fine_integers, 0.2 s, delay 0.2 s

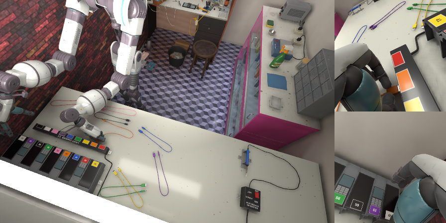R 860 -9 245, 0 0 -100, 100 0 0, 119, tips 21 -14 152, 30 130 154, 6 130 155. L 700 308 15, 8 9 -99, 27 -96 -7, 2, tips 24 -43 133, 27 -73 135, 9 -56 79. Base. Camera 854 858 1102, -46 -20 -86, -47 88 5
85960,-909,24547,22212,22210,7,11900,2125,-1355,15191,2996,12958,15361,572,13027,15451,69987,30793,1507,-30289,-4128,-1465,157,2356,-4256,13308,2669,-7321,13529,881,-5587,7938,0,0,0

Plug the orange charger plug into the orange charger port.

86020,-901,24487,22219,22213,2,11900,2124,-1353,15192,2996,12954,15362,572,13023,15453,70724,30896,1499,-30260,-4113,-1479,0,2773,-6544,12108,3170,-5116,12124,881,-5587,7838,4,1,-1
